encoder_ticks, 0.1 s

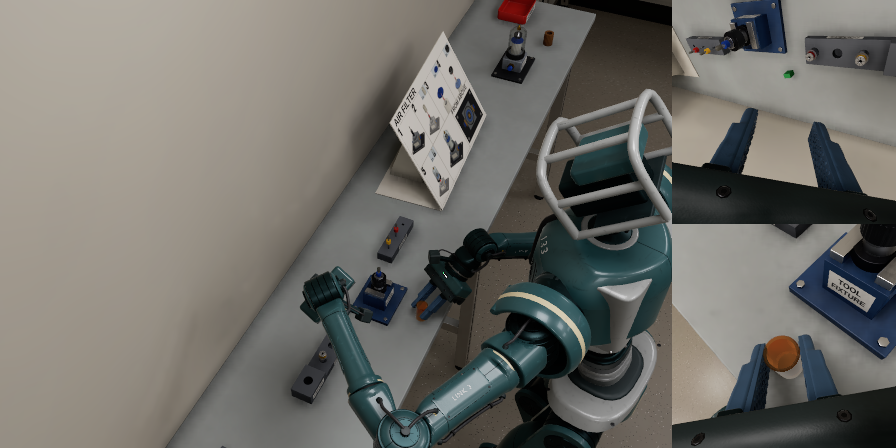R joints 18 14 -52 116 -152 69 -4, 367 87 32, 31 65 -70, 90 -43 0, 28. L joints 81 79 -69 110 -73 70 -157, 459 300 236, 33 -47 -82, 19 88 -42, 48. Torso joints 457. Base. Camera -209 1053 1549, 44 -52 -74, -79 -61 -5
2258,2204,1458,3367,323,2833,2001,28,2966,2948,1260,3298,1212,2839,259,48,457,0,0,2048

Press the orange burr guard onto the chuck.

2258,2204,1458,3367,323,2833,2001,0,2966,2948,1260,3298,1212,2839,259,48,457,0,0,2048
